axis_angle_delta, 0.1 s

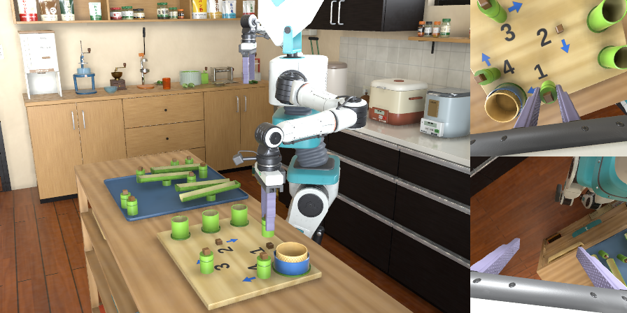R 299 -270 374, 0 0 -100, 0 100 0, 128. L 53 669 91, 0 -1 -100, 41 -91 1, 34. Base. Camera -137 1858 656, 22 -93 -29, -97 -23 -1

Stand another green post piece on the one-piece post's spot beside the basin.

right position: 0.0 0.0 0.0
left position: -0.7 0.4 -1.3; rotation: 0.54 0.52 -0.66 1.0; gripper: 2.7
base: 0.0 0.0 0.0
